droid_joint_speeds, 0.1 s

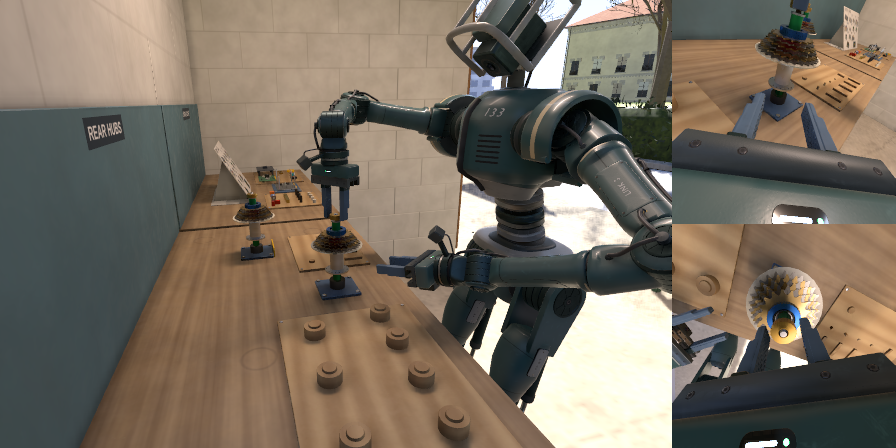R joints 102 16 -101 86 102 -83 32, 473 -20 193, 0 1 -100, 61 -80 -1, 39. L joints 31 65 -81 125 -79 -20 -55, 379 93 95, 63 -76 -16, -77 -64 0, 48. Torso joints 466. Base. Camera 682 866 453, -22 -93 -30, -97 24 -2

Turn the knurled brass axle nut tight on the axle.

[-0.11, 0.03, 0.18, 0.05, -0.16, -0.11, -2.14, 0.65, 0.01, 0.01, 0.00, 0.01, 0.01, 0.00, -0.01, 0.57, -0.004, 0.000, 0.000, 0.00]
